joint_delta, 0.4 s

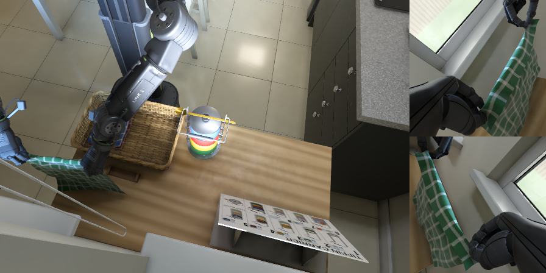R joints 52 14 -54 64 43 -53 6, 652 -38 232, 4 3 -100, 84 53 5, 0, tips 13 38 102, 19 46 104, 5 46 104, -8 36 47, -18 35 43. L joints 89 38 -122 77 75 -20 30, 636 196 238, 4 -2 -100, -90 43 -4, 0, tips 13 -34 102, 19 -46 105, 5 -46 103, -8 -36 47, -18 -35 43. Torso joints 855. Base. Camera 837 546 1069, -42 -5 -91, -22 97 4

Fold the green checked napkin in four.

R500501499503500498503500t501502499i500498500m500498499r500499501l500500500 L504499495501502502502500t500496499i499502499m500501500r500501500l500500500 T544 B500500500
